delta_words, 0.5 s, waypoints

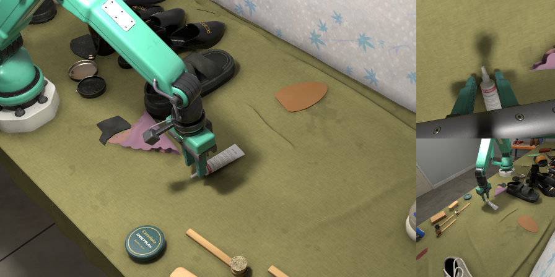R -119 1023 910, 0 100 0, -61 0 79, 32. Camera 1065, -6 72 69, 100 9 0

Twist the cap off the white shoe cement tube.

R left 1 down 20 near 1 tipaway 0
